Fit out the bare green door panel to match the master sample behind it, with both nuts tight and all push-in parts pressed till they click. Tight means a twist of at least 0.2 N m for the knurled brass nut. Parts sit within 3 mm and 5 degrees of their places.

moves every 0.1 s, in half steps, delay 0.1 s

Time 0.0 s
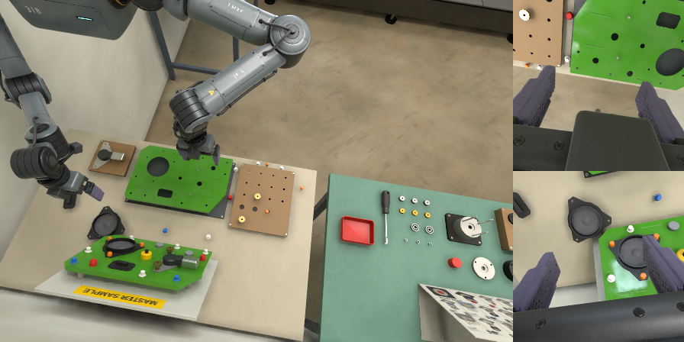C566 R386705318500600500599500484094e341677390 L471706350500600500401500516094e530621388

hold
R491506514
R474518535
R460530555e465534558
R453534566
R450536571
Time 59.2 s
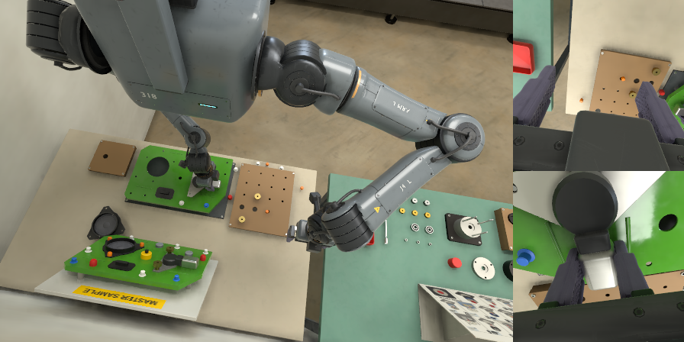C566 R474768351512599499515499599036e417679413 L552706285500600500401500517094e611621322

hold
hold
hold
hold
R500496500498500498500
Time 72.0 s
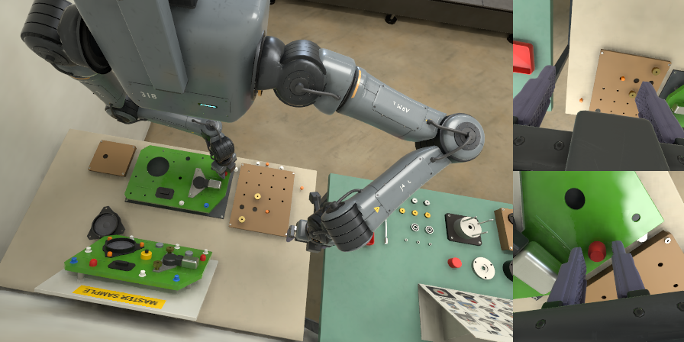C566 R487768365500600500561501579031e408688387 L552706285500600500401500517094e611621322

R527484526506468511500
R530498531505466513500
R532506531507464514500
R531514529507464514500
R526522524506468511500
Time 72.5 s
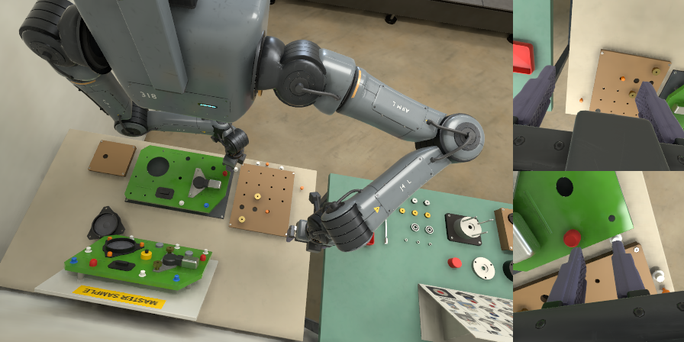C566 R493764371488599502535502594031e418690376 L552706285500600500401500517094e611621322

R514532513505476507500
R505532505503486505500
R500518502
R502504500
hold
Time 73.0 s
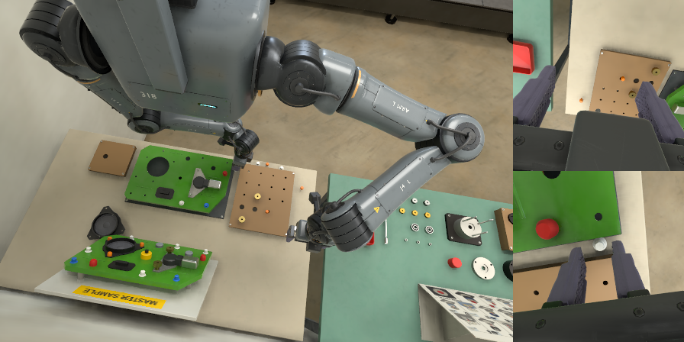C566 R497771375480598503517501599031e426688378 L552706285500600500401500517094e611621322

hold
R500510500
R498520500
R498528500
R500532500
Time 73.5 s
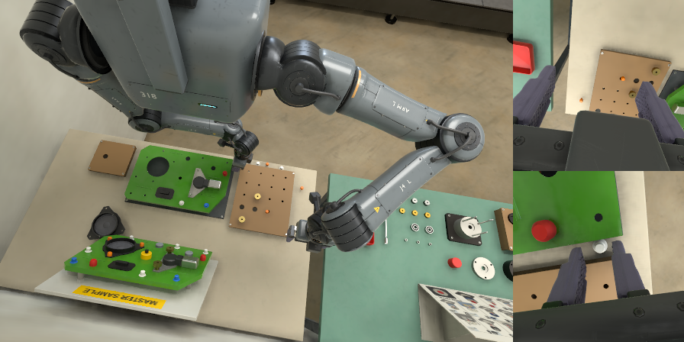C566 R497774375481598503517501599031e427688379 L552706285500600500401500517094e611621322

R502530500
R502524500
R500516500
R498510500
hold
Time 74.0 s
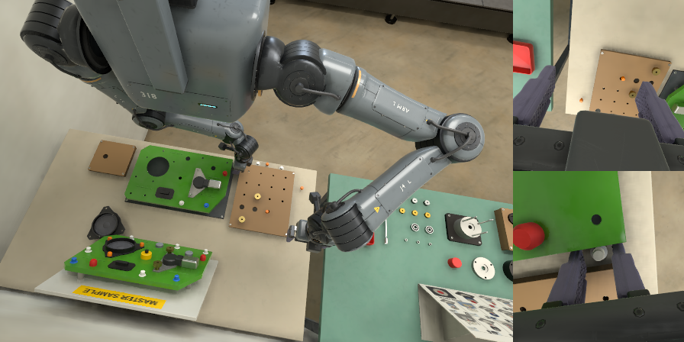C566 R497781375480598503517501599031e430687382 L552706285500600500401500517094e611621322

hold
hold
R500500500500500500469
hold
hold
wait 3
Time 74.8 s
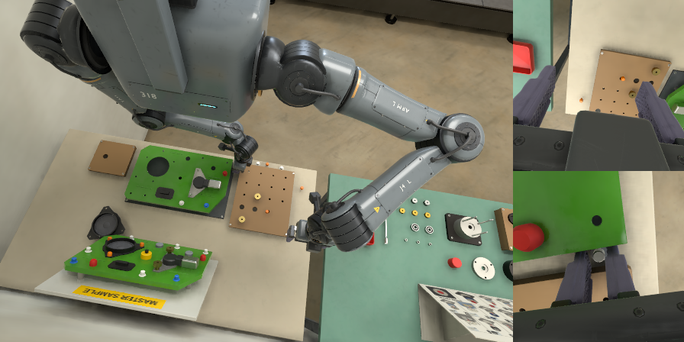C566 R497781375481598503517501599013e430687382 L552706285500600500401500517094e611621322

hold
hold
R500484500
R498454500500504500500
R487430501500508500500
R472418506500512500500
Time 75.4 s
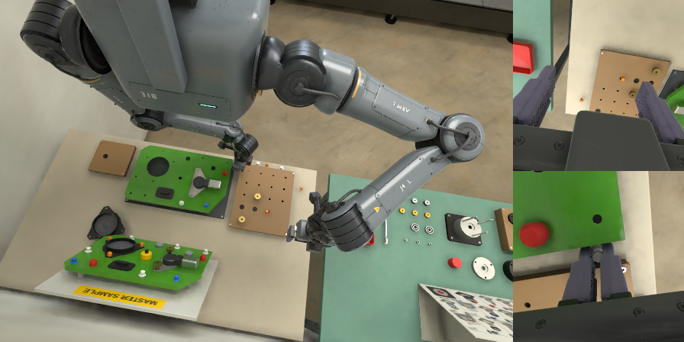C566 R497774375481598503519501598011e425689379 L552706285500600500401500517094e612621322

R450426512500516500500
R427444515502516502500
R410464518502516502500
R404482518500516502500
R402492520500516500500
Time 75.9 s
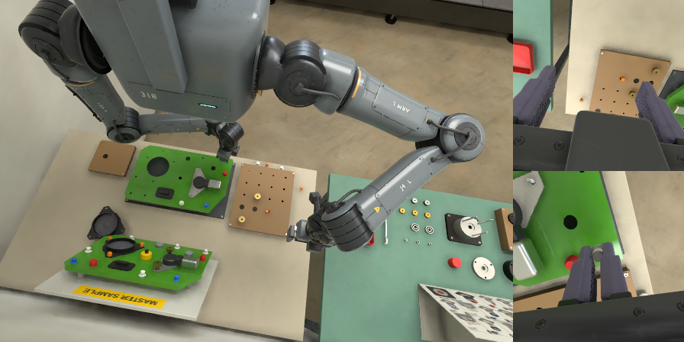C566 R482759378482598505531500595011e408690369 L552706285500600500401500517094e612620322

R402496520502518500500e416488492
R402496520502518502500e419482495
R404494520500516502500e416476501
R402494518500514500500e414470512
R402496518500516500500e412464530
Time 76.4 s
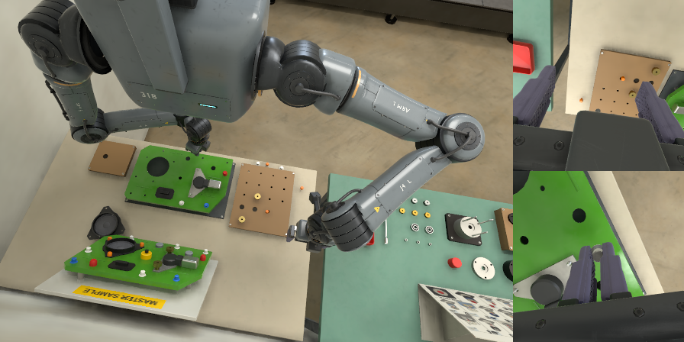C566 R452757384483598509548500588011e379684369 L552706285500600500401500517094e612621322

R404496520500516500500
R406498521500516500500
R414506519500516500500
R428520513498512500500e443424613
R438528511498510500500e461432578
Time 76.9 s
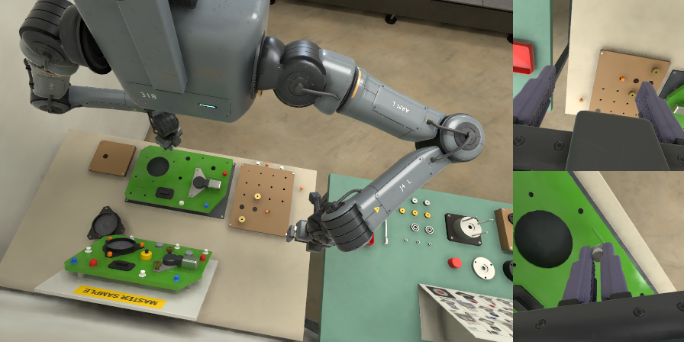C566 R428756388485598512560499580011e360671389 L552706285500600500401500517094e612621322

R463532502498508500500
R487532505
R500522502500502500500
R500508498
hold
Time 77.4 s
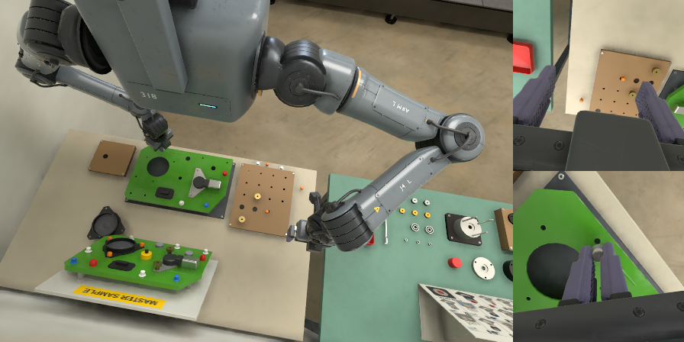C566 R420764390485598512564500577011e356662402 L552706285500600500401500517094e612621322

hold
R495508505
R490516508502500500500
R492516509
R498514502
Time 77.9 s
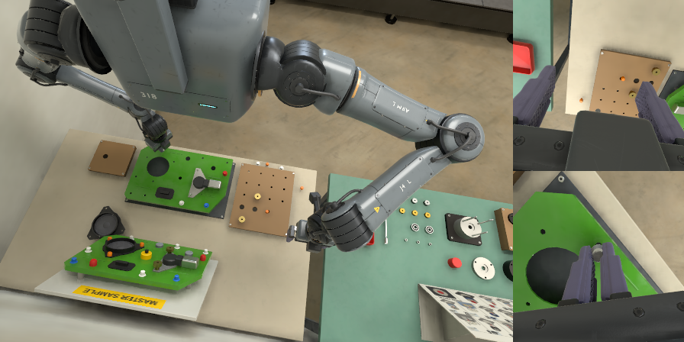C566 R418766391485598513564500577011e357661404 L552706285500600500401500517094e611621322

R500514500
R502514500
R500512500
R500514500
R500512500
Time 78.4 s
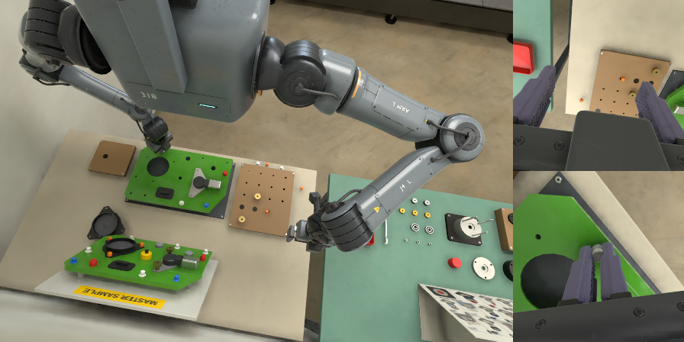C566 R418770391485598513564500577011e359662405 L552706285500600500401500517094e611621322

R500512500
hold
hold
hold
R502506500500500500515 L483520513500514500460e493518492
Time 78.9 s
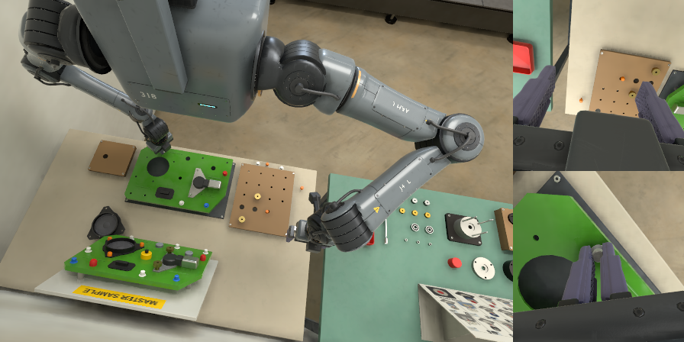C566 R418771391485598513564500577011e359663405 L552706285500600500401500517094e611621322

R502504500500500500512 L464542525500528500460e487532483
L453554531500532500460e481540475
L452558533500536500460e479542475
L452558535500538500467e476548479
L450558532500536500500e473554482
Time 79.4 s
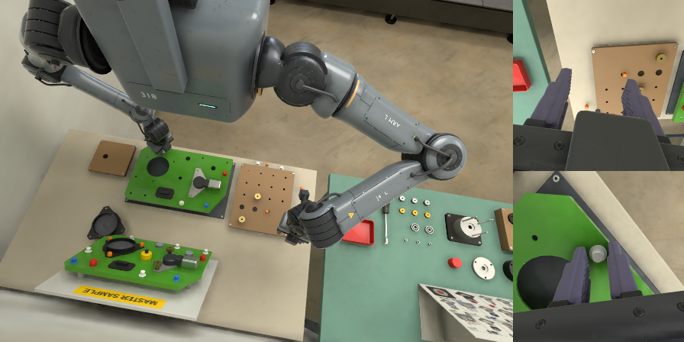C566 R418771391485598513564500577023e359663405 L540721293500600500412500547045e606632316

L450560534500536500500e469552481
R500494498 L450560534500536500500e467550483
R497472495498500498500 L452558535500536500500e466552489
R488450489497500497500 L450558534500536500500e466556495
R467446473497500495500 L448560534500536500500e464556496
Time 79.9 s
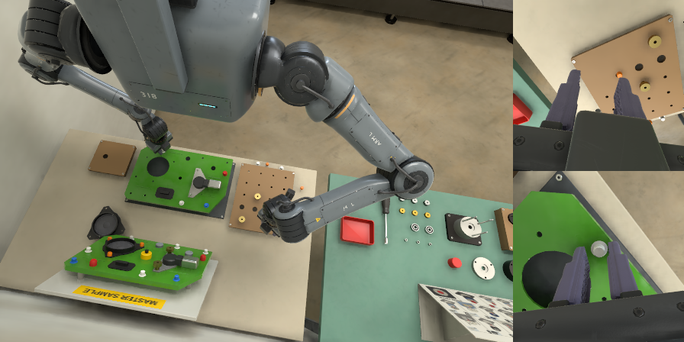C566 R417765389486598512564500577023e355660404 L526737302500600500434500575041e596647312

R451454453495500495500 L450560532500536500500e462552498
R439466442493500494500 L450558532500536502500e462548504
R435478439493500492500 L452558535498538502500e463548511
R433482439495500493500 L452560535498538500500e459548510
R434482437495500493500 L453562531500536500500
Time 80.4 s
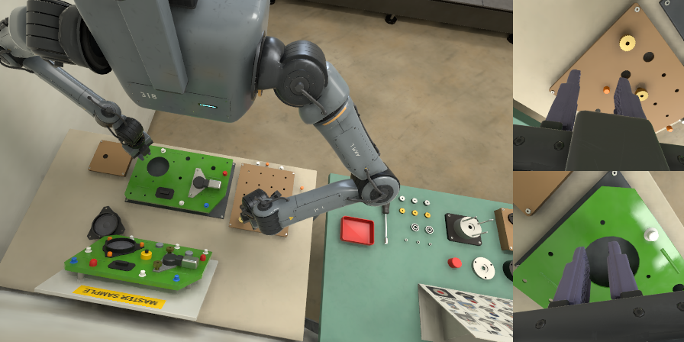C566 R401756374492599506564500577023e344645404 L512754312500600500464500593041e585662313

R434484437493500492500 L458566526500536500500
R434486437493500492500 L466566524500534500500
R435486439495500493500 L479556514500524502500
R443486443495500493500 L493544503500514502500
R456488458497500495500 L500524500
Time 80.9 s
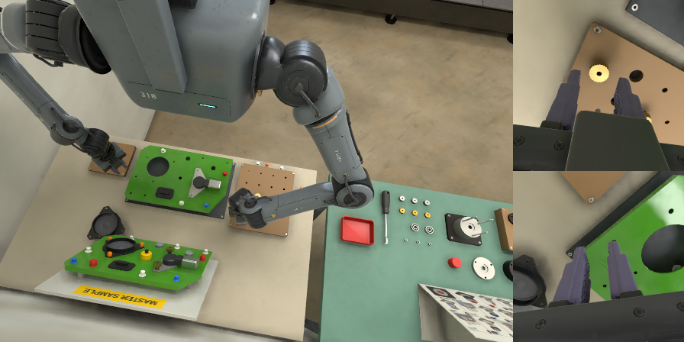C566 R385752358498600501564500577023e337636397 L505770317500600500489500599041e577668314

R469492471497500497500
R487498485498500498500
R497500497
R500500500
hold
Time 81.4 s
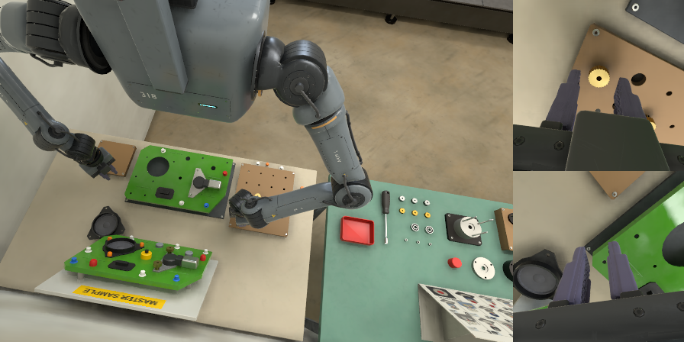C566 R379751353501600500564500577023e334632393 L505772317500600500490500600041e576669314

hold
L500508500
L500518502
L499524504
L500522502
L500516500
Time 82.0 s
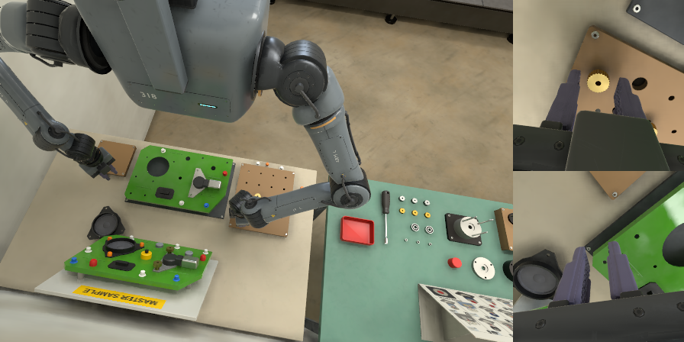C566 R379751353500600500564500577023e334632393 L504775317500600500490500600041e575670314

L500510500
hold
hold
hold
L500500500500500500460
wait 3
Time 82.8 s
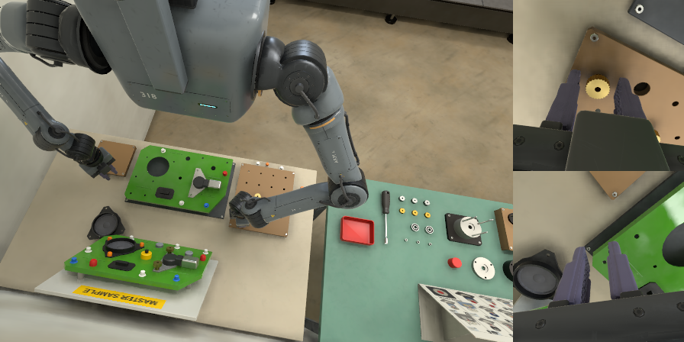C566 R379751353500600500564500577023e334632393 L505777317500600500490500599041e574670314

hold
hold
hold
hold
L496482501500504500500
L491454504500510500500
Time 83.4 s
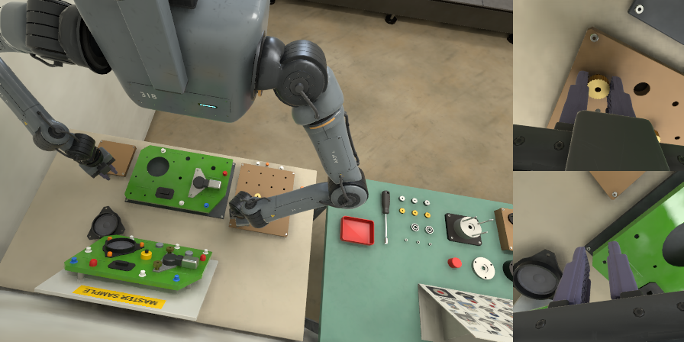C566 R379751353500600500564500577023e334632393 L505777317500600500490500600024e574670314

L471440512500518500500e491498486
L441442526500530500500
L416454537500536498500
L409468542500536498500
L407474542500536500500
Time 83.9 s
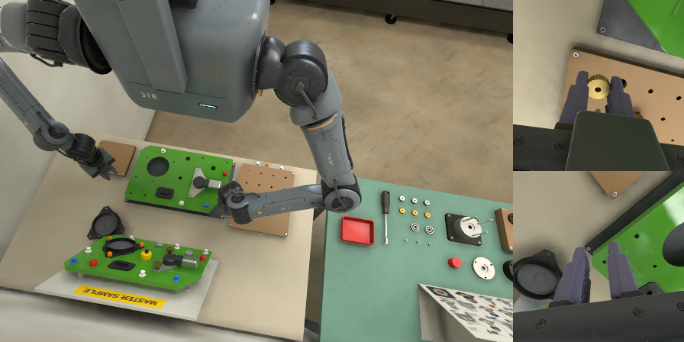C566 R379751353500600500564500577023e334632393 L493764322500600500512500599024e567673311

L407476542500536500500
L407476542500536498500e385528504
L405476543500536500500e377514490
L405484541500536500500e373494473
L412498539500534500500e373476465
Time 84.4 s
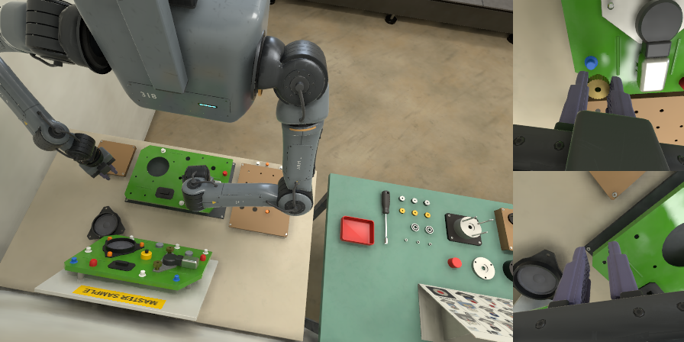C566 R379751353500600500564500577023e334632393 L467757334499600500545500589024e538681311

L433514529500528500500e403474473
L466530515500516500500e455486490
L491528506502508500500
L500514502
hold
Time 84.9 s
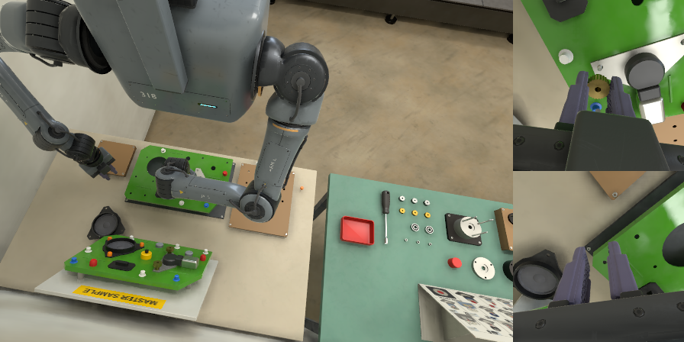C566 R379751353500600500564500577023e334632393 L452761340500600500563500577024e517677306

hold
hold
L500510500
L500520500498500500500
L502520502
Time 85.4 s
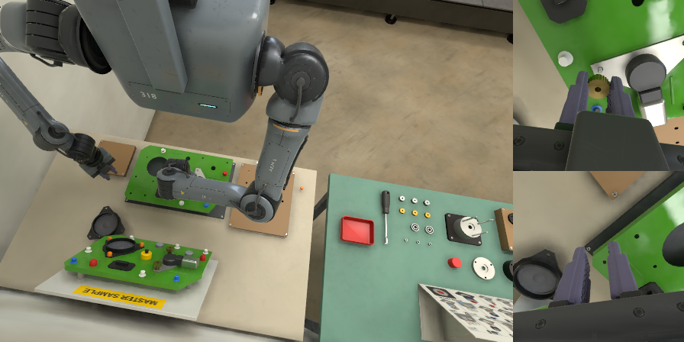C566 R379751353500600500564500577023e334632393 L452762340500600500563500577024e517677306

L500514502
L500510500
L500508500
L500508500
L500508500
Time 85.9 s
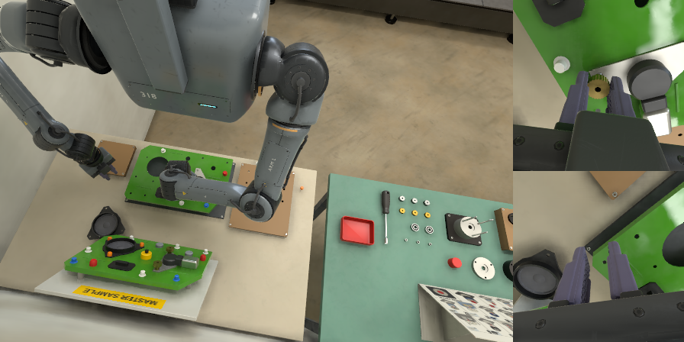C566 R379751353500600500564500577023e334632393 L452766341500600500564500577024e517677307

hold
hold
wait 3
L499500496
hold
hold
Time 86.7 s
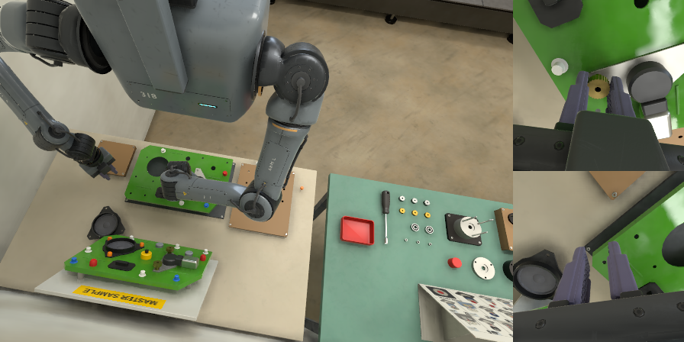C566 R379751353500600500564500577023e334632393 L452767341500600500564500577024e517677307

hold
L499500496500546502500
L499500496500592502500
L499500496498606500500
L499498496498608500500
L499498496498608500500
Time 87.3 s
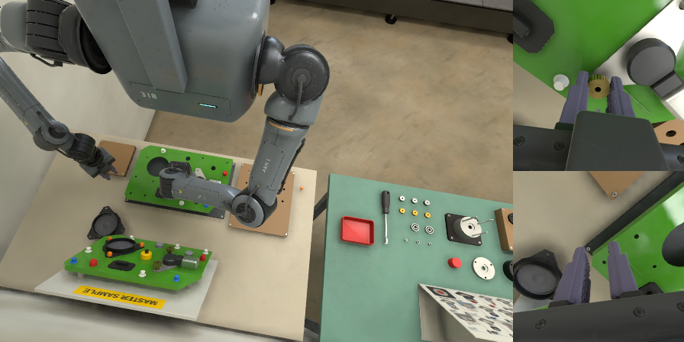C566 R379751353500600500564500577023e334632393 L452767341500600500594500533024e512672301

L499498496498608502500e460466477
L499498496498608502500e480480488
L499498496498602500500e493494496
L499498496500564500500
hold
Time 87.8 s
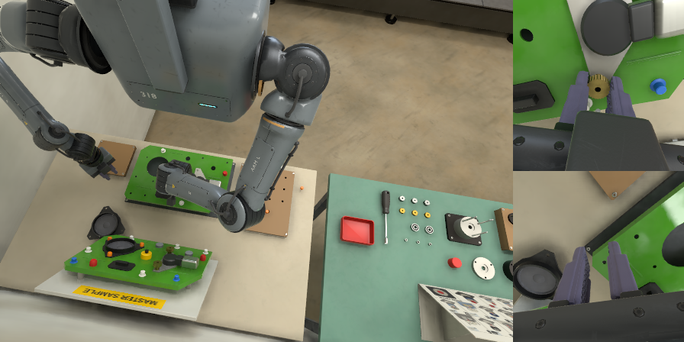C566 R379751353500600500564500577023e334632393 L452767341500600500578500437024e504666296

hold
hold
L500500498
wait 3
L500500498500500500514
L500500498500500500504
hold
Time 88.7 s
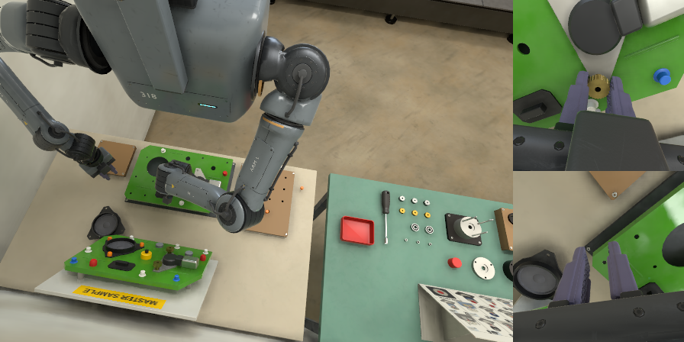C566 R379751353500600500564500577023e334632393 L452767341500600500572500430025e504665296

hold
L500500502500494500500
L498500500500482500500
L498500498500478500500
L500504498500486500500
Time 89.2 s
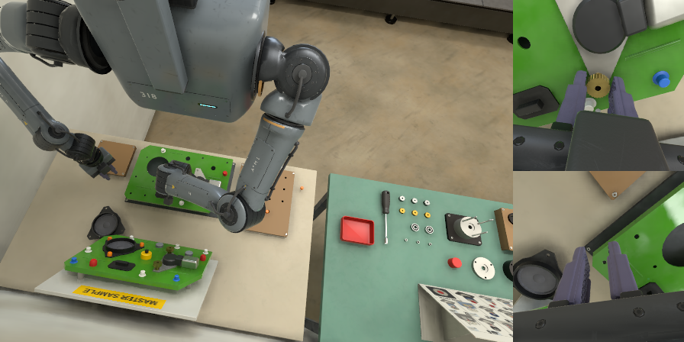C566 R379751353500600500564500577023e334632393 L452767340500600500579500438028e505666297

L499506496
L494502482
L497500483
L520500512
L531500535
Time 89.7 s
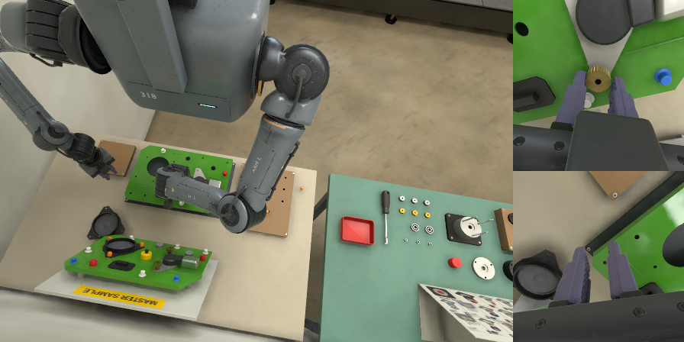C566 R379751353500600500564500577023e334632393 L451768339500600500580501440029e505666296

L519502535
L494502509
L467500475
L464498456
L483498466
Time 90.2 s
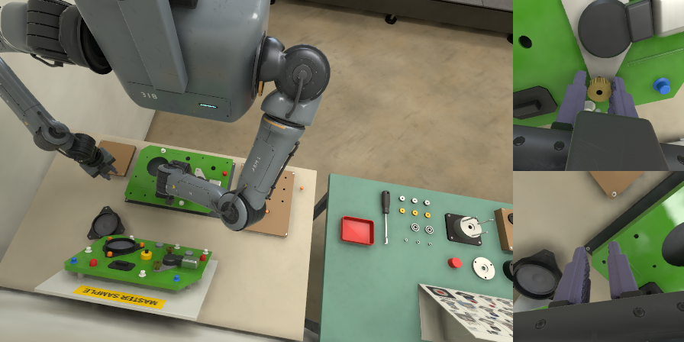C566 R379751353501600500564500577023e334632393 L451768340500600500580500440029e505667298

L512498492
L537500528
L538502545
L520502533
L492500507
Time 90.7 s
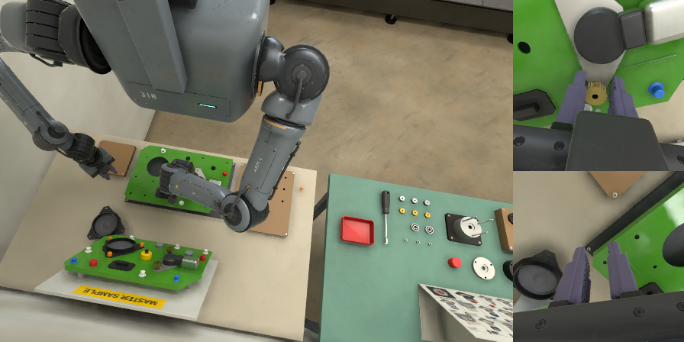C566 R379751353501600500564500577023e333632393 L455768343500600500580500440028e507668297

L467500475
L466500458
L483498466
L510498492
L535502528
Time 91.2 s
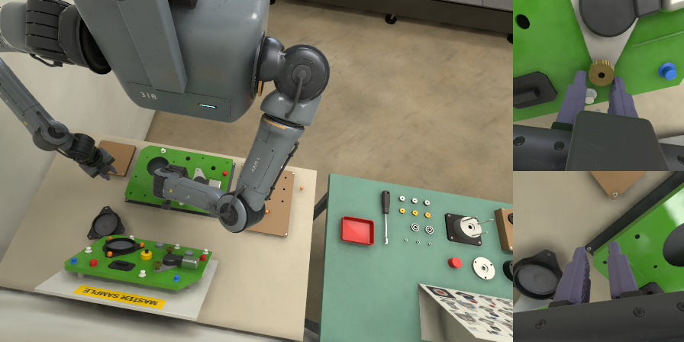C566 R379751353500600500564500577023e334632393 L450768337500600500580500440029e505666296

L538502545
L520502533
L491502506
L467500475
L466498458
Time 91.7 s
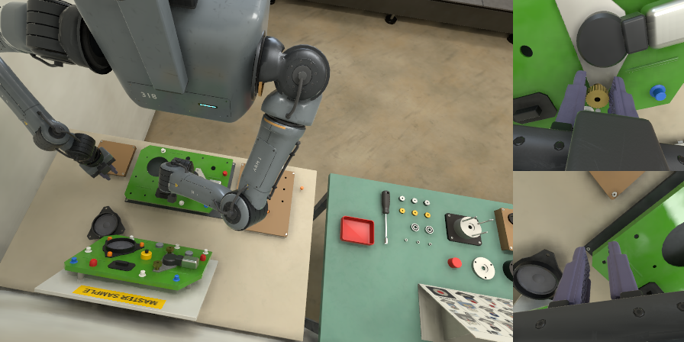C566 R379751353501600500564500577023e334632393 L452768341501600500580500440028e505668298

L483498466
L510498490
L535500526
L538502545
L519502535
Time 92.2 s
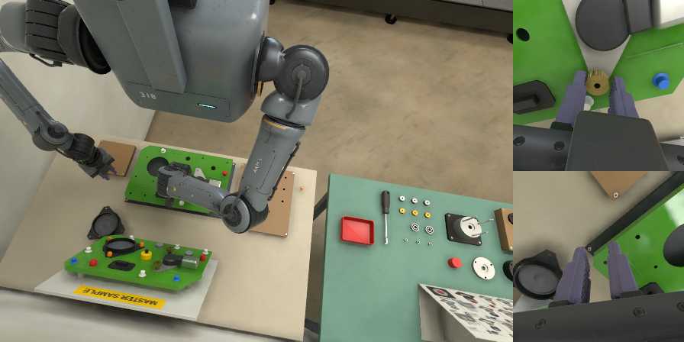C566 R379751353500600500564500577023e333632393 L454768342499600500580501440029e507668297

L491500506
L467500473
L466500458
L484498468
L510498492e507492487
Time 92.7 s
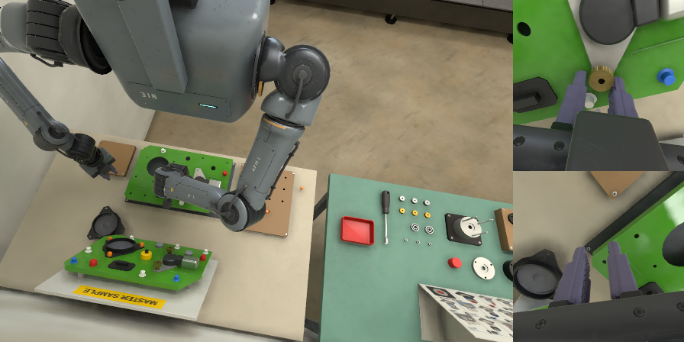C566 R379751353500600500564500577023e334632393 L450768337500600500580500440028e505667297

L533500525
L536502542
L521502535
L492502509
L467500475
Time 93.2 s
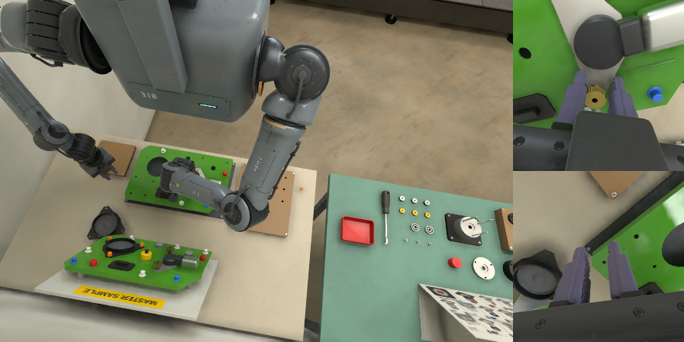C566 R379751353501600500564500577023e334632393 L454768344500600500580500440028e507668298

L466498458
L483498466
L510500492
L535500528
L538500545
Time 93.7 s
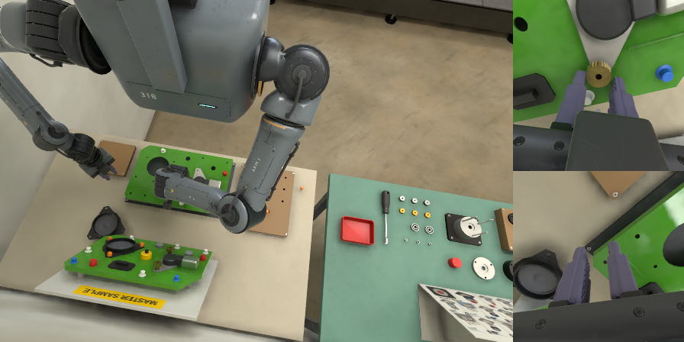C566 R379751353500600500564500577023e333632393 L452768340499600500580501440029e506667297

L518502532
L491502506
L467500473
L466498458
L483498466
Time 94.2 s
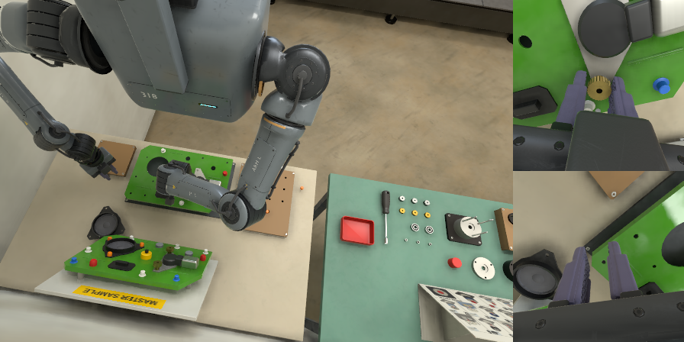C566 R379751353500600500564500577023e334632393 L450768339500600500580500440028e504667297

L510500492
L535500528
L538500545
L520502533
L491502506
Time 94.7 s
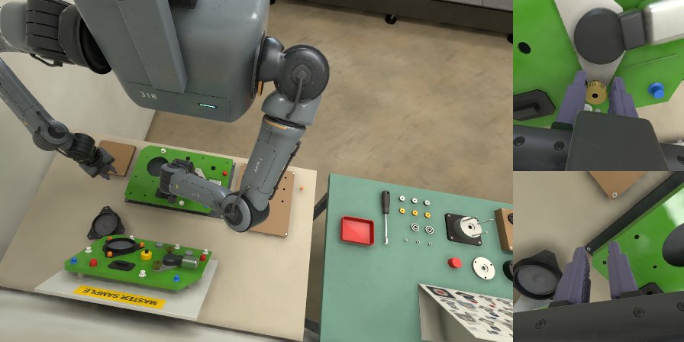C566 R379751353501600500564500577023e333632393 L455768343500600500580500440028e507668297

L467500475
L466498458
L483498466
L510498492
L535500528
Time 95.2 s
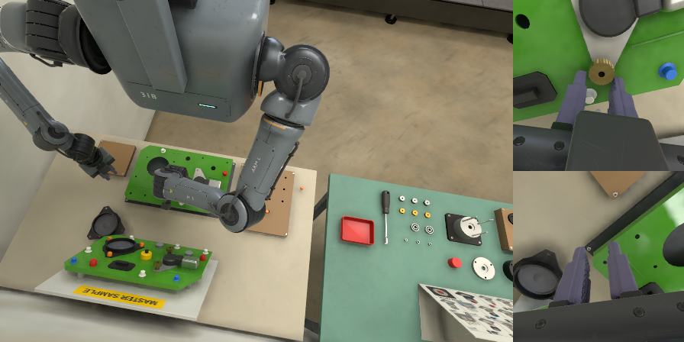C566 R379751353500600500564500577023e334632393 L450768337500600500580500440029e505666296

L538502545
L519502535
L491502506
L467500473
L464498458
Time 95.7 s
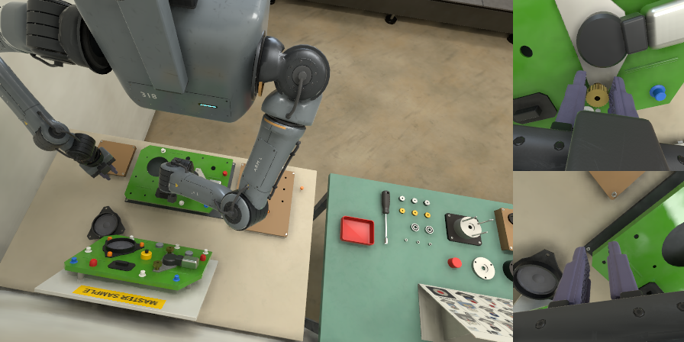C566 R379751353501600500564500577023e334632393 L452768341501600500580500440028e505668298

L484498468
L504498482
L510500492
hold
hold
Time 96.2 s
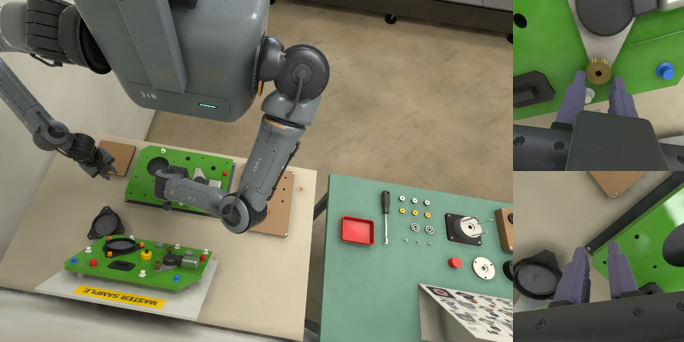C566 R379751353500600500564500577023e334632393 L450768337500600500580501440029e506666296

L524502523e504504501
L539502545
L528502543
L500500518
L473500482
